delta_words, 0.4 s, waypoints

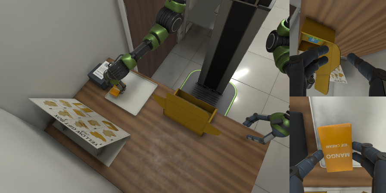R -245 922 546, -1 100 0, 87 1 -50, 51, tips 0 -34 145, 12 33 147, -12 33 147. L 358 779 235, -65 75 7, -11 0 -99, 35, tips 0 27 145, 12 -25 146, -12 -26 147. Base. Camera 979, -8 88 46, 100 9 0

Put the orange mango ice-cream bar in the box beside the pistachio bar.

R right 120 up 67 near 16 tipnear 3 tipleft 1 close 15t500508499i500494499m500493499 L right 0 close 1t500500500i500500499m500499500 B500500500
